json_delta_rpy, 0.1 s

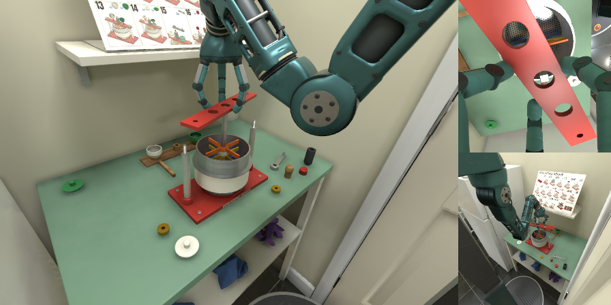R 422 88 1060, -7 -2 -100, -84 55 4, 54, tips 0 -33 151, 34 19 156, -30 17 153. Base. Camera 1 360 1237, 68 -50 -53, -55 -83 6

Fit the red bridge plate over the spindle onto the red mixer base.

{"arm": {"position": {"x": 0.1, "y": -0.4, "z": -6.1}, "rotation": {"roll": 0.1, "pitch": -0.2, "yaw": -2.3}, "grip": 0.27}}
